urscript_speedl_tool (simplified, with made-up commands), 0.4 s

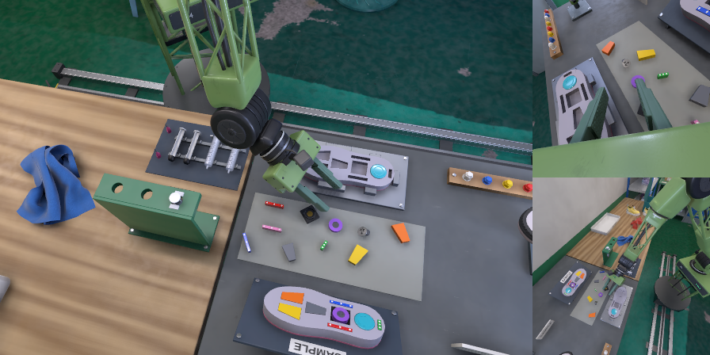R 96 668 274, 69 58 -42, -53 1 -85, 46. Base. Camera 723, -5 90 43, 100 5 0

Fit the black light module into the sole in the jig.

speedl(in_tool([-0.045, 0.074, -0.018, 0.00, -0.02, -0.01]), a=5)
rq_move(143)
set_base([0.000, 0.000, 0.000])
